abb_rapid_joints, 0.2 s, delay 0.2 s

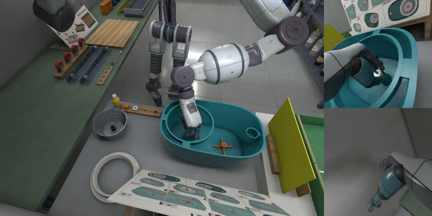R joints 75 14 -27 119 10 -102 99, 727 -32 779, 68 60 -43, 70 -71 11, 119, tips 21 -14 152, 30 130 154, 6 130 155. L joints 42 55 -61 114 16 -91 106, 568 325 87, 2 -1 -100, -64 -77 0, 19, tips 12 -38 153, 41 -71 155, 16 -83 154. Torso joints 551. Camera 973 385 749, -57 -26 -78, -38 92 -2
T_ROB_R: MoveAbsJ [74.8,13.8,-26.8,119.2,10.3,-102.3,99.4], vmax, fine, tool0;
T_ROB_R: g_MoveTo 119.0;
T_ROB_R: Set_thumb [21.3,-13.6,151.9];
T_ROB_R: Set_index [29.9,129.6,153.6];
T_ROB_R: Set_middle [5.8,130.3,154.5];
T_ROB_L: MoveAbsJ [41.7,54.7,-61.0,113.9,16.1,-90.6,105.8], vmax, fine, tool0;
T_ROB_L: g_MoveTo 18.6;
T_ROB_L: Set_thumb [12.0,-37.9,153.4];
T_ROB_L: Set_index [40.6,-70.8,155.1];
T_ROB_L: Set_middle [15.6,-83.1,154.5];
Set_torso [550.9];

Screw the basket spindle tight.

T_ROB_R: Set_thumb [21.2,-13.5,151.9];
T_ROB_L: g_MoveTo 26.3;
T_ROB_L: Set_thumb [27.3,-34.5,153.4];
T_ROB_L: Set_index [32.3,-84.0,155.1];
T_ROB_L: Set_middle [1.2,-76.8,154.5];
